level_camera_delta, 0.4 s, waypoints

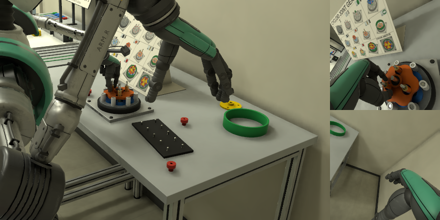R 51 256 636, 0 100 0, 95 0 32, 96, tips 15 -12 123, 21 106 124, 4 106 125, -13 107 122, -28 104 102. L -150 542 1367, 2 100 3, -31 3 -95, 13, tips 15 -28 124, 16 -66 125, 6 -46 65, -10 -42 58, -22 -40 53. Base. Camera 1469, 3 41 91, 100 -7 0

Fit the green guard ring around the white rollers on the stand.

L500478500500500500501t500501500i500499500m500502505r500502507l501501506 B500500500
